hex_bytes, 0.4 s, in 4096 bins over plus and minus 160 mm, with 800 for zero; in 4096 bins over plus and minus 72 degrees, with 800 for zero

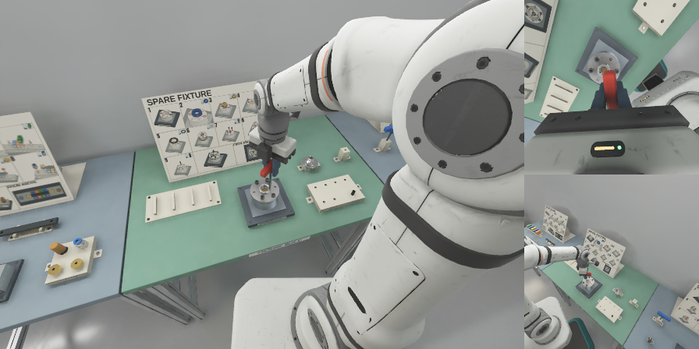R 25 455 407, 0 100 0, 82 -1 -57, 17. Camera 1489, 0 76 65, 100 0 0

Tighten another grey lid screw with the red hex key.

8476807D680380025BFED
